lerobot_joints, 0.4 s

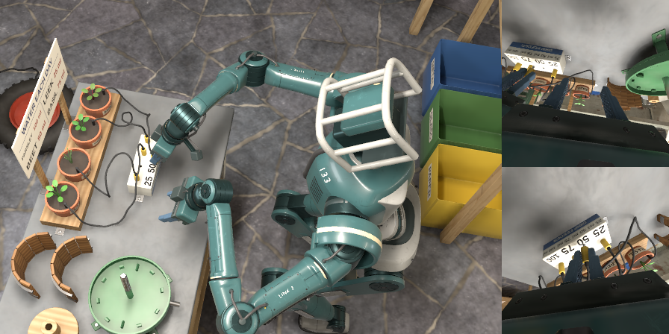R joints 85 12 -70 80 -116 90 -103, 574 7 114, 39 13 -91, 20 96 22, 13. L joints 89 48 -73 121 -117 89 -116, 500 165 157, 61 -6 -79, 8 100 -1, 60. Torso joints 244. Base. Camera 270 814 1659, 2 -47 -88, -98 -17 7
{"right_j1.pos": 84.7, "right_j2.pos": 11.8, "right_j3.pos": -70.3, "right_j4.pos": 79.8, "right_j5.pos": -116.4, "right_j6.pos": 90.4, "right_j7.pos": -103.1, "right_grip.pos": 12, "left_j1.pos": 89.1, "left_j2.pos": 48.4, "left_j3.pos": -72.5, "left_j4.pos": 120.7, "left_j5.pos": -116.6, "left_j6.pos": 88.7, "left_j7.pos": -115.6, "left_grip.pos": 55, "t1.pos": 244.1, "forward.pos": 0.0, "left.pos": 0.0, "turn_left.pos": 0.0}

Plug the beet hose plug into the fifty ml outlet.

{"right_j1.pos": 86.7, "right_j2.pos": 10.4, "right_j3.pos": -76.5, "right_j4.pos": 78.9, "right_j5.pos": -124.2, "right_j6.pos": 84.8, "right_j7.pos": -113.3, "right_grip.pos": 0, "left_j1.pos": 89.1, "left_j2.pos": 48.4, "left_j3.pos": -72.5, "left_j4.pos": 120.7, "left_j5.pos": -116.6, "left_j6.pos": 88.7, "left_j7.pos": -115.6, "left_grip.pos": 55, "t1.pos": 244.1, "forward.pos": 0.0, "left.pos": 0.1, "turn_left.pos": 0.0}
